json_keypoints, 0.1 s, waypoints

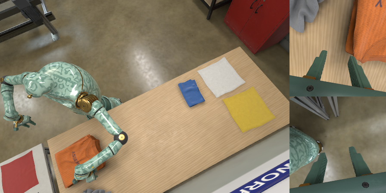R 400 -319 868, 13 12 -98, 70 -71 1, 46. L 466 426 987, 9 3 -100, -67 -74 -8, 44. Base. Camera 203 807 2189, -29 -22 -93, -40 91 -9
{"right": {"points": [384.9, -333.2, 985.7, 377.4, -295.5, 867.4, 423.5, -342.2, 867.8]}, "left": {"points": [455.3, 421.8, 1106.5, 444.6, 402.4, 984.4, 486.9, 449.5, 989.7]}, "base": [0.0, 0.0, 0.000]}

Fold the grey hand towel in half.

{"right": {"points": [384.6, -333.1, 984.9, 377.9, -295.6, 866.5, 424.1, -342.1, 867.3]}, "left": {"points": [456.3, 427.6, 1107.8, 448.3, 405.7, 985.9, 486.5, 456.1, 990.8]}, "base": [0.2, -0.4, -0.001]}
